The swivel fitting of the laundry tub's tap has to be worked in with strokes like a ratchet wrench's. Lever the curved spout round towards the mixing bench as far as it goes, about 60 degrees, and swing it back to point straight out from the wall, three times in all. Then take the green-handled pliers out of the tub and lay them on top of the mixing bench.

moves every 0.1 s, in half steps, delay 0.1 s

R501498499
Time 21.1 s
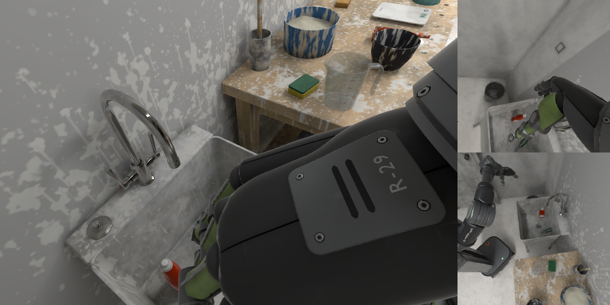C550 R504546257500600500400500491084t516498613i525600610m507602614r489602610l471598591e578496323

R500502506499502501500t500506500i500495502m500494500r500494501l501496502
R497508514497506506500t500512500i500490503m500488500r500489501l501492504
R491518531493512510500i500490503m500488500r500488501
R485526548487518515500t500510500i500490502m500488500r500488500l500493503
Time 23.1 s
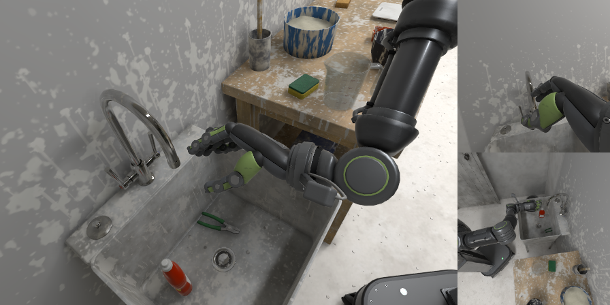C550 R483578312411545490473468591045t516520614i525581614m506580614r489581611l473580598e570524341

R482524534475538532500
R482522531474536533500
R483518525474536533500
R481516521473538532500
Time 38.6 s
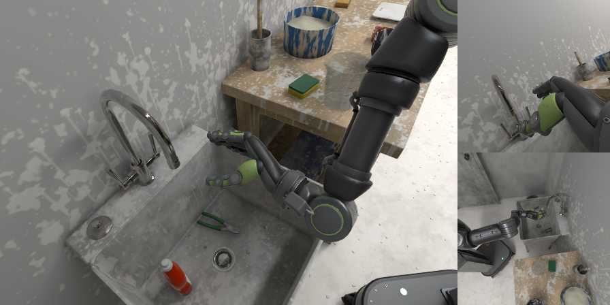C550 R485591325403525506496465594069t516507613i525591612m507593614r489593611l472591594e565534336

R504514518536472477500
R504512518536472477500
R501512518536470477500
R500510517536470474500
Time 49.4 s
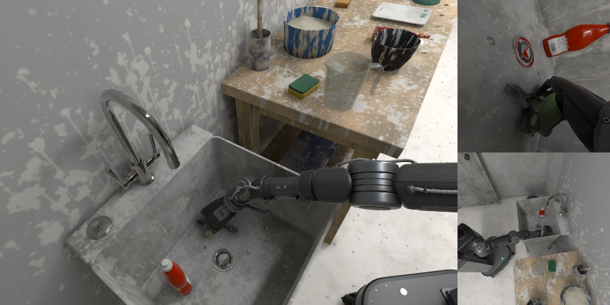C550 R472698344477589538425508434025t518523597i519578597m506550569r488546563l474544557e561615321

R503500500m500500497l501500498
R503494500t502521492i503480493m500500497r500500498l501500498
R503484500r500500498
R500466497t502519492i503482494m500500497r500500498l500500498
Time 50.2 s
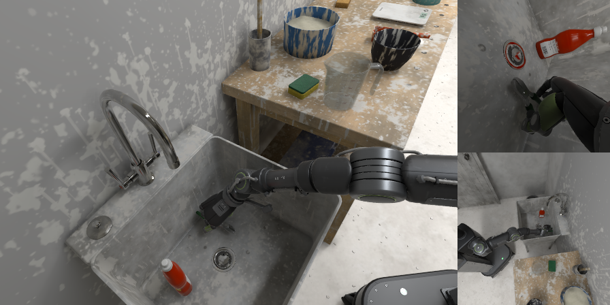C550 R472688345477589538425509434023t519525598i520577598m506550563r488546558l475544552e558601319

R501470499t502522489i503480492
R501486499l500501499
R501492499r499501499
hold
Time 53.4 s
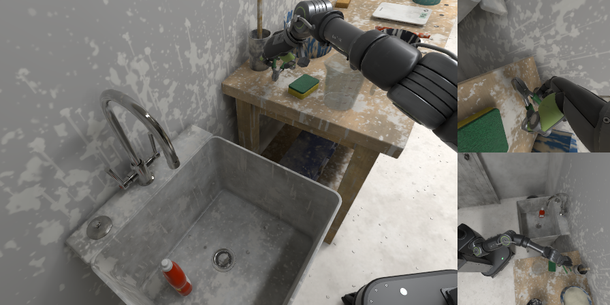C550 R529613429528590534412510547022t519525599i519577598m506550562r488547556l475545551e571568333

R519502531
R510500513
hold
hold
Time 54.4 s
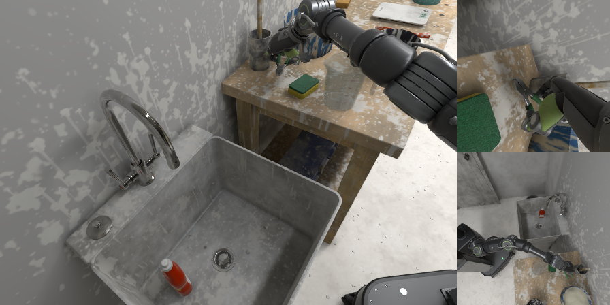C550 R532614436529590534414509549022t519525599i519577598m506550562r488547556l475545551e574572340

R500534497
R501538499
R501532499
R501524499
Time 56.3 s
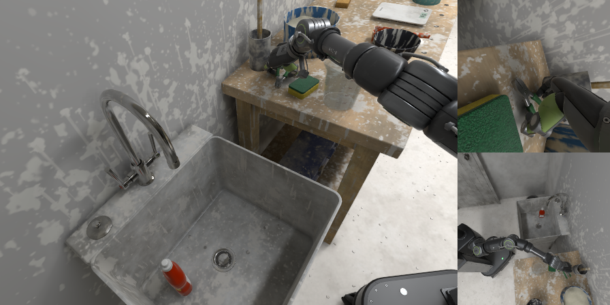C550 R532625435528590534413509549031t518519599i519582598m506550564r488546558l474544553e572575339

Ri499506501m500501505
Rt500499500m500501504r500500502l500500503
Rl500500502
Rr500500502
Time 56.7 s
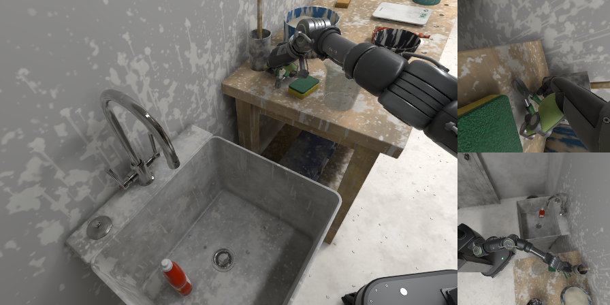C550 R532625435528590534413508549034t518518599i518585598m506550570r488546561l474544557e572575339

R501500499l500500501
R501496499r500500502
R501488499i499502501
R501476496i500500501
R502458490i500497500
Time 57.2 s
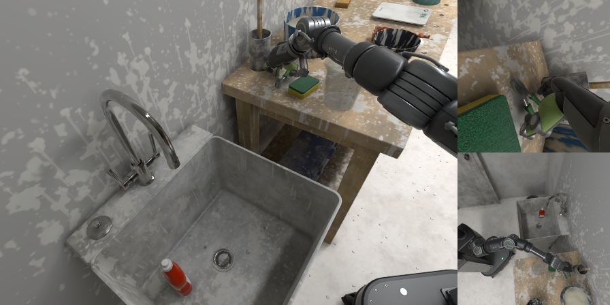C550 R532623435529590534414509549035t518518599i518587599m506550571r488546564l474544558e572574339

R503444483
R505434476i500497499e507466482
R505434473
R503440472
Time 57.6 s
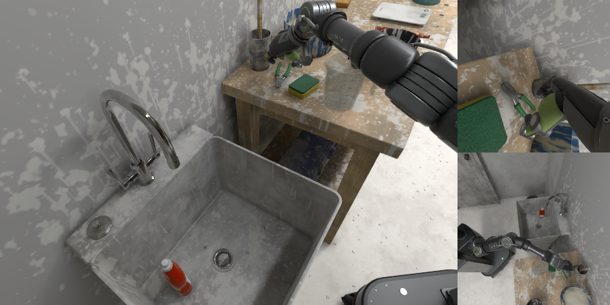C550 R532611431528590534413509549033t518517599i519584599m506550571r488546564l474544558e573568335

R503454477
R502470484
R502482490
R501492496
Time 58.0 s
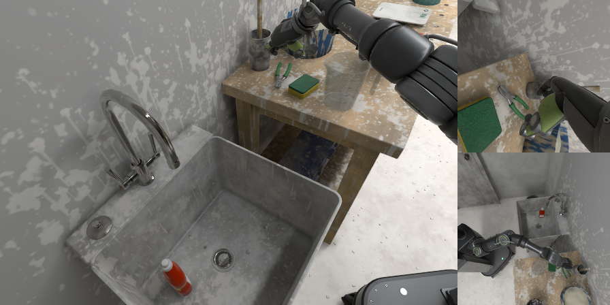C550 R532604428529590534414509549033t518517599i519583598m506550571r488546564l474544558e573565332

hold
hold
hold
hold
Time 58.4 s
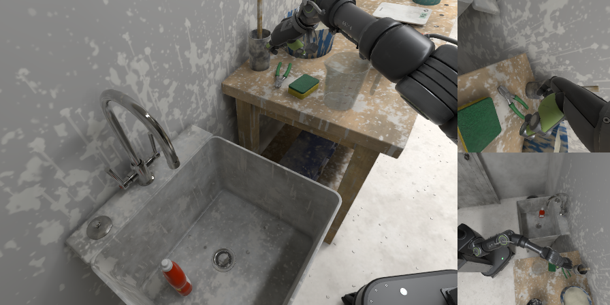C550 R532604428529590534414509549033t518517599i519583598m506550571r488546564l474544558e573565332

hold
R500498497
hold
hold
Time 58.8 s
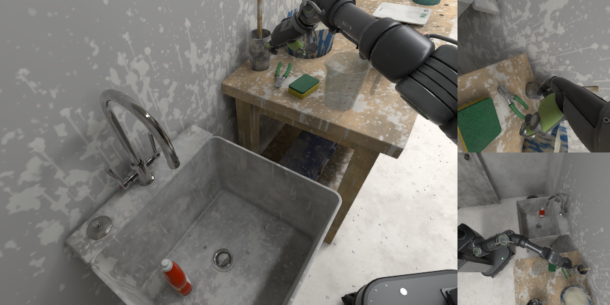C550 R532604428529590534414509549033t518517599i519583598m506550571r488546564l474544558e573565332

hold
hold
hold
hold
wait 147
done
